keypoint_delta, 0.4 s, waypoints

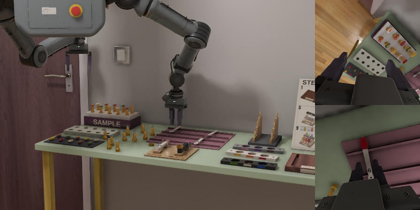R 87 541 2347, -1 100 0, 91 1 -42, 27. L -384 299 2481, 0 100 0, 99 0 13, 94. Base. Camera 582, 0 19 98, 100 0 0

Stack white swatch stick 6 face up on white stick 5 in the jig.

R501521500500499502500499502 L500500500 B500500500
